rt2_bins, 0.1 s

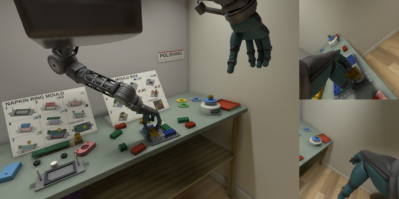R 389 -113 354, 0 0 -100, 100 0 0, 96, tips 15 -12 123, 21 106 124, 4 106 125, -13 107 122. L 251 214 56, 0 0 -100, -100 7 0, 27, tips 15 -25 124, 23 -67 125, 6 -67 125, -10 -43 56. Base. Camera -63 -375 430, 45 84 -32, 86 -50 -9

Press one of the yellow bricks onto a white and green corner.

0 128 128 128 128 128 128 0 128 128 128 128 128 128 128 128 128 128 128 128 128 128 126 128 128 128 224 128 128 128 128 128 128 128 128 128 128 128 128 128 128 128
